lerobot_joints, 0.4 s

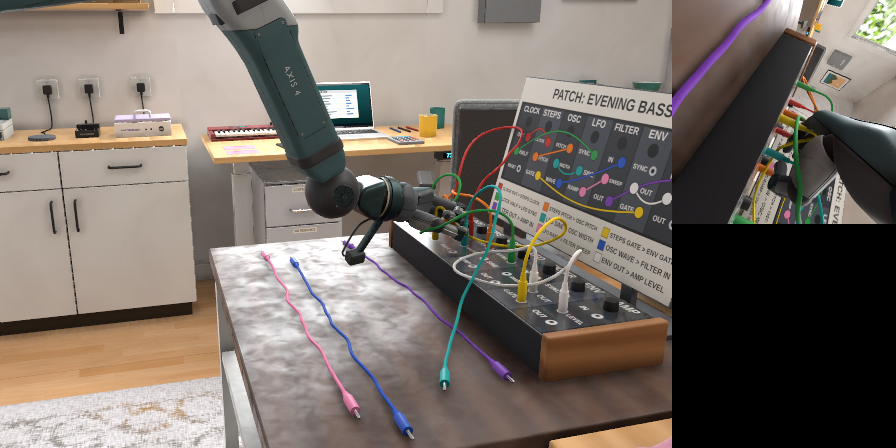R joints 13 69 87 -52 -74, 762 -196 895, 58 -73 -35, 80 60 8, 7, tips 17 32 106, 18 64 107, 6 44 75. Torso joints 705. Camera -10 -821 1188, 61 75 -28, 78 -63 -1
{"j1.pos": 13.4, "j2.pos": 68.6, "j3.pos": 87.4, "j4.pos": -52.3, "j5.pos": -73.7, "grip.pos": 7, "thumb_x.pos": 17.4, "thumb_y.pos": 31.6, "thumb_z.pos": 106.0, "index_x.pos": 17.7, "index_y.pos": 63.8, "index_z.pos": 107.4, "middle_x.pos": 6.2, "middle_y.pos": 43.8, "middle_z.pos": 75.5, "t1.pos": 705.0}

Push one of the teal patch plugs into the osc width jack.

{"j1.pos": 13.2, "j2.pos": 66.6, "j3.pos": 89.5, "j4.pos": -52.4, "j5.pos": -73.6, "grip.pos": 0, "thumb_x.pos": 19.0, "thumb_y.pos": 42.8, "thumb_z.pos": 102.1, "index_x.pos": 19.6, "index_y.pos": 52.7, "index_z.pos": 103.3, "middle_x.pos": 6.2, "middle_y.pos": 43.7, "middle_z.pos": 71.2, "t1.pos": 705.1}
